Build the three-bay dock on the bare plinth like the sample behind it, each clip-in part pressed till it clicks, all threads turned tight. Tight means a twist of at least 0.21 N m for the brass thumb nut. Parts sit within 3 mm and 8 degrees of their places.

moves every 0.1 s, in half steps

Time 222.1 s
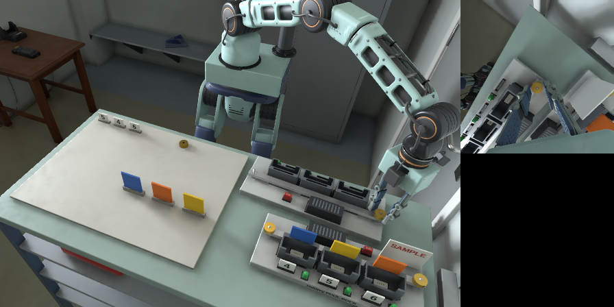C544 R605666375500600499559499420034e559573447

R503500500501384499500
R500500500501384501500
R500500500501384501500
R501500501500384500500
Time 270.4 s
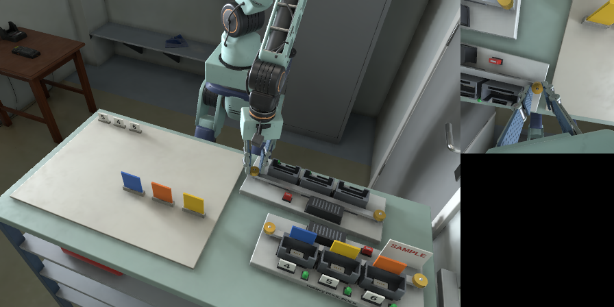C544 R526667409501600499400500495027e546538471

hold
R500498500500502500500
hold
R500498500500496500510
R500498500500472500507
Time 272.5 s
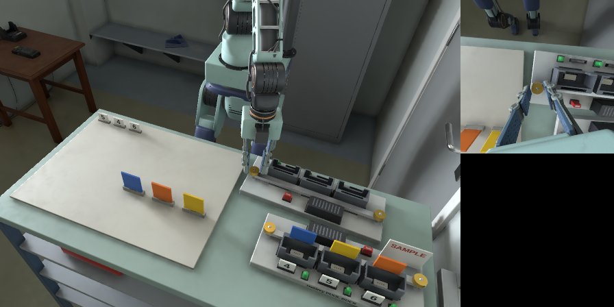C544 R526667409500600499600500510034e519532469

R500500500500384500500
R500500500500384500500
R500500500500382500500
R500500500501382499500
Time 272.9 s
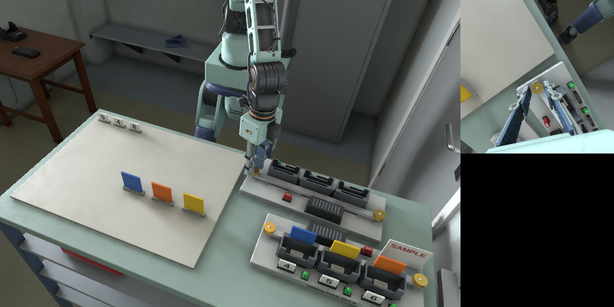C544 R526667409500600499556501583034e511533468

R501500501501384499500
R500500500500384500500
R500500500500384500500
R500502500500382500500
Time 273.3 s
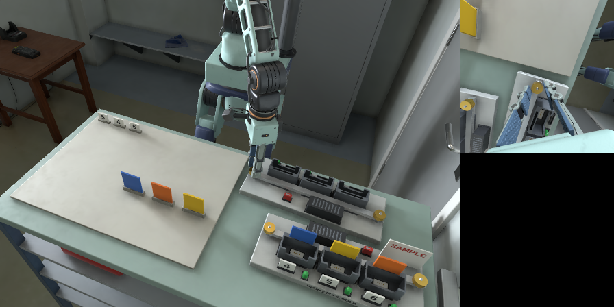C544 R526667409500600499473501596034e504534467

R500502500500386500500
R500500500500406500500
R500500500500434500486
R500500500500494500500
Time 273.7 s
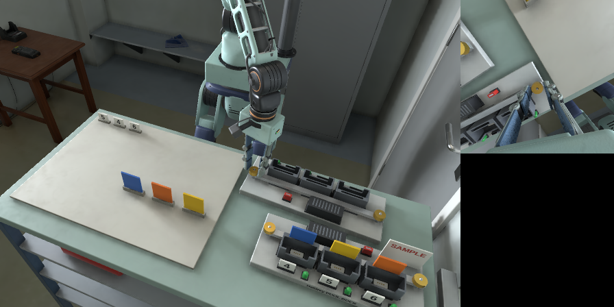C544 R526667409500600499417500556034e497536466

R500500500500554500500
R500500500500592500500
R500500500500610500500
R500500500500614500491
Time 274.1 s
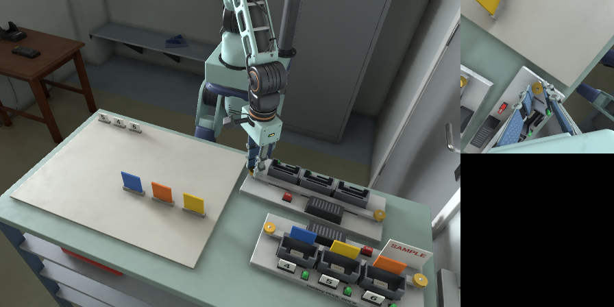C544 R526667409501600499461501592026e503535467

R500500500500614500500
R500500500500614500500
R500500500500616500500
R500500500501614501500
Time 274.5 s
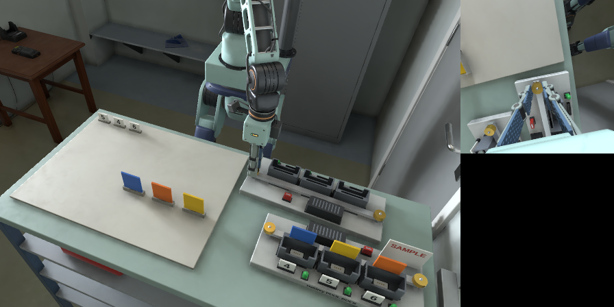C544 R526667409501600499544500590026e510533468

R500500500501616501500
R500500500500614500500
R500500500499614501500
R500500500500616500500
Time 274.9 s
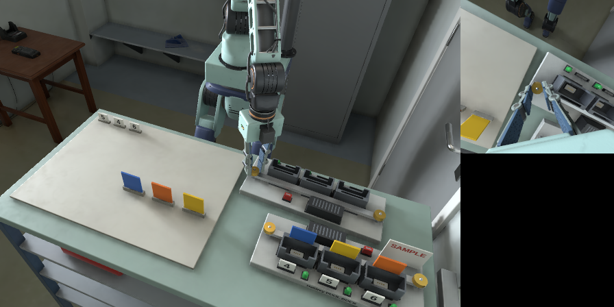C544 R526667409501600499597500525026e517533469

R500500500500614500500
R500498500500614500500
R500498500500614500500e541502503
R500498500501614501500
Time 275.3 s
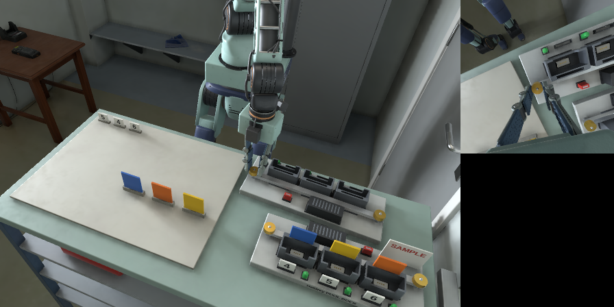C544 R526667409501600499583499444026e524533469

R500498500501616501500
R500498500500616500500
R500498500500616500500
R500498500501614501500
